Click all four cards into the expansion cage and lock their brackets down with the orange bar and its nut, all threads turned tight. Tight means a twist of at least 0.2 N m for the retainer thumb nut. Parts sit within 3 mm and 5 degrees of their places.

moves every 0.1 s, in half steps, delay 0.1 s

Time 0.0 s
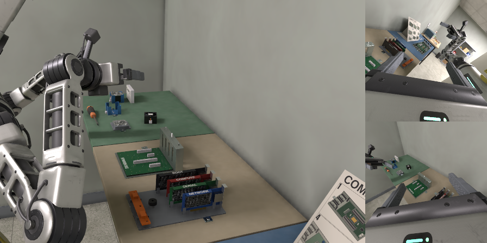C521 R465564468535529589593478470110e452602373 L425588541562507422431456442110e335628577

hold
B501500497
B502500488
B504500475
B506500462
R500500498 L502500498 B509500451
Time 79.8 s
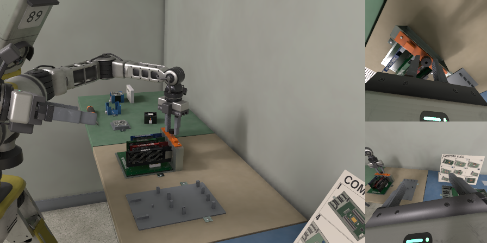C521 R460563404584529545552478417110e389602339 L497640559500600500589500454032e430586586

L500500500500386500500
L500500500500388500500
L500500500500388502500
L500500500500388502500
L500500498500394500500
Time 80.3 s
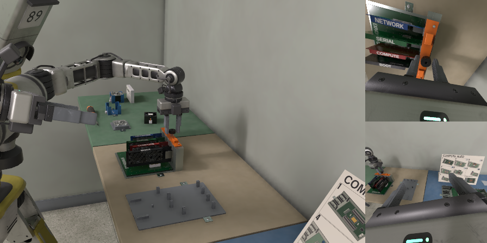C521 R460564404584529545552478417110e389602339 L497640559500600500585500553032e430586586

L500500500500432500500
hold
hold
L500500500500500500489
hold
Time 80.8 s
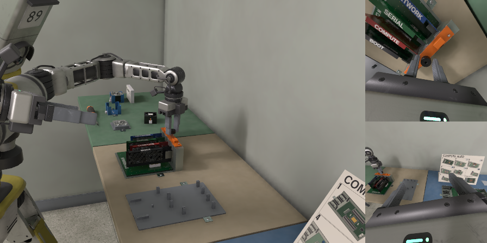C521 R460564404584529545552478417110e389602339 L497640559500600500565500576025e430586586

L500500500
hold
L500500500500500500496
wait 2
L500500500500546500500
L500500500500592500500
L500500500500612500500e502496498
L500500500500612500500
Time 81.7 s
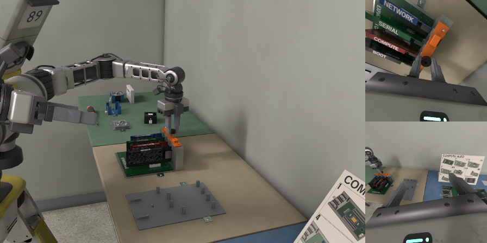C521 R460564404584529545552478417110e389602339 L497640559500600500595500533024e430586586

L500500500500612500500
L500500500500612500500
L500500500500612500500
L500500500500614500500
L500500500500614500500e496496502
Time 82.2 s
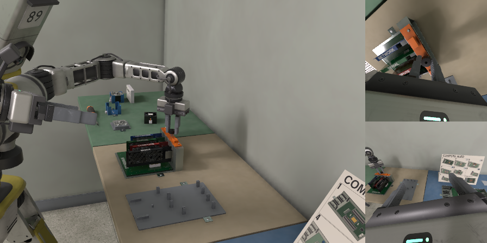C521 R460563404584529545552478417110e389602339 L497640559500600500583500444024e430586586

L500500500500612500500
L498500500500612500500
L498500500500612500500
L498500500500614500500
L498500500500614500500
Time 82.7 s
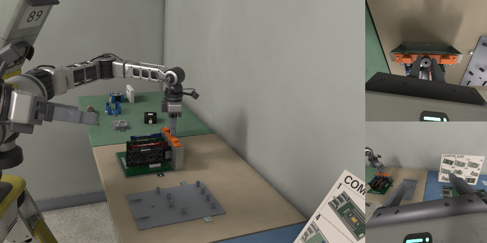C521 R460564404584529545552478417110e389602339 L497640559500600500495500400024e430586586

L500500500500612500500e502496498
L500500500500612500500
L500500500500612500500
L498500500500614500500
L500500502500614500500
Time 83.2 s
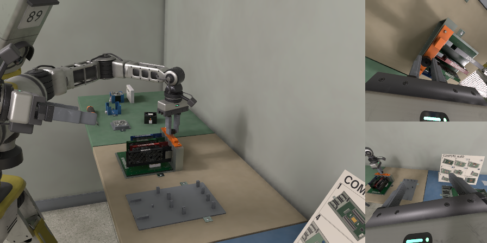C521 R460564404584529545552478417110e389602339 L497640559500600500412500452024e430586586

L500500502500612500500
L500500502500612500500e502494498
L500500500500612500500
L500500500500612500500
L500500500500614500500
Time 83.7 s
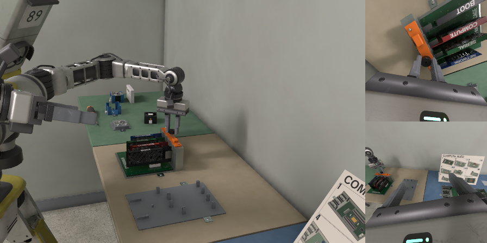C521 R460563404584529545552478417110e389602339 L497640559500600500414500551024e430586586

L500500500500614500500
L500500500500612500500
L500500500500612500500
L500500500500606500510e498494500
L500500500500568500508
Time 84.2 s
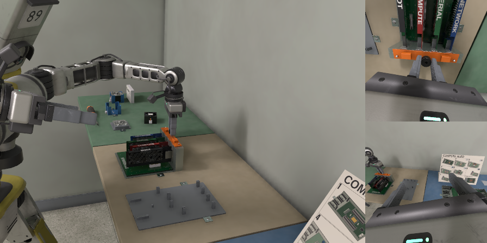C521 R460564404584529545552478417110e389602339 L497640559500600500499500600026e430586586

hold
L500500500500504500500
L500500500500494500500
L500500500500456500500
L500500500500414500500
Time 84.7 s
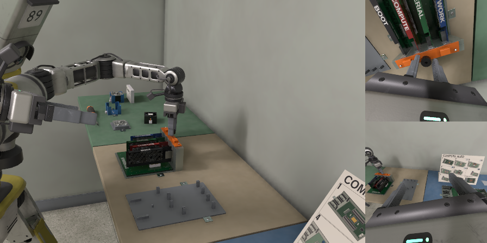C521 R460564404584529545552478417110e389602339 L497640559500600500514500599032e430586586

L500500500500394500500
L500500500500392500500
L500500500500392500500
L500500500500392500500
L500500500500392500500e498494500
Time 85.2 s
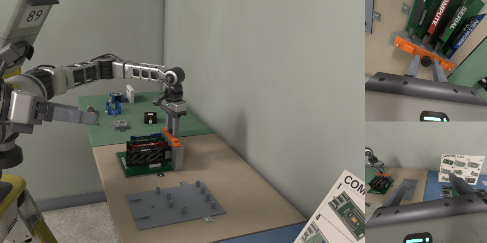C521 R460564404584529545552478417110e389602339 L497640559500600500427500569032e430587586

L500500500500392500500
L500500500500390500500
L500500500500390500500
L500500500500392500500
L500500500500392500500
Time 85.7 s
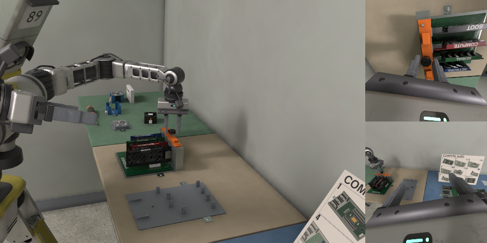C521 R460563404584529545552478417110e389602339 L497640559500600500403500477032e430586586

L500500500500392500500
L500500500500392500500e502494498
L500500500500392500500
L500500500500390500500
L500500500500390500500
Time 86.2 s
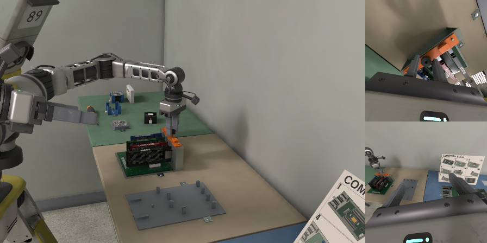C521 R460563404584529545552478417110e389602339 L497640559500600500466500406032e430586586

L500500500500392500500
L500500500500392500500
L500500500500398500500
L500500500500436500500e502494498
L500500500500476500500
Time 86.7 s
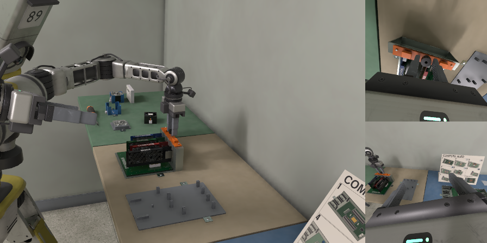C521 R460564404584529545552478417110e389602339 L497640559500600500556500417032e430586586

L500500500
L500500500500500500487
hold
L500500500
hold
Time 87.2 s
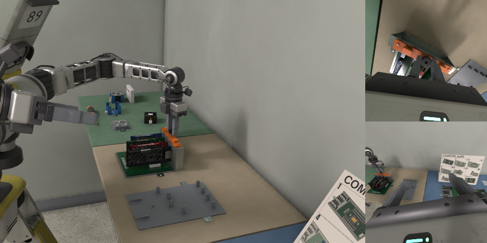C521 R460563404584529545552478417110e389602339 L497640559500600500560500420024e430586586

hold
L500500500500500500493
L500500500500500500504
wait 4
L500500500500542500500
L500500500500586500500
L500500500500604500500
L500500500500606500500
L500500500500606500500
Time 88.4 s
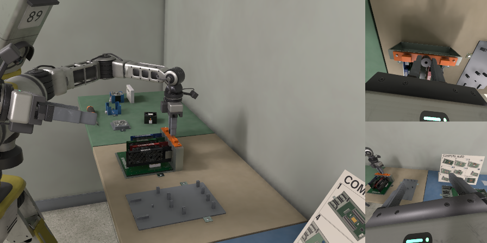C521 R460564404584529545552478417110e389602339 L497640559500600500505500400024e430586586

L500500500500606500500e502496498
L500500500500606500500
L500500500500606500500
L500500500500606500500
L500500500500606500500
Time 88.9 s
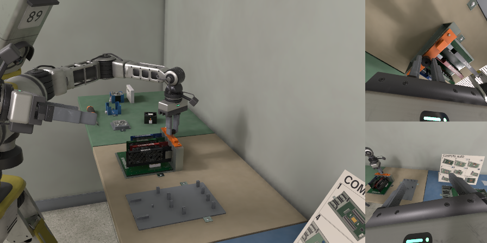C521 R460564404584529545552478417110e389602339 L497640559500600500421500439024e430586586

L500500500500606500500
L500500500500604500500e496496502
L500500500500594500500
L500500500500582500500
L500500500500576500500
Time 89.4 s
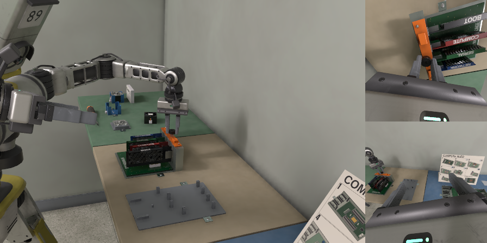C521 R460563404584529545552478417110e389602339 L497640559500600500403500525024e430586586

L500500500500574500500
L500500500500574500500
L500500500500576500500
L500500500500576500500
L500500500500576500500
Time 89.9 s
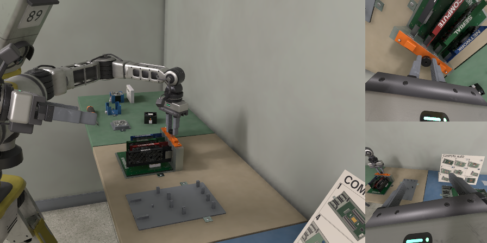C521 R460564404584529545552478417110e389602339 L497640559500600500439500579024e430587586

L498500500500576500500e498492500
L498500500500572500500
L500500500500546500500
L500500500500518500500
hold
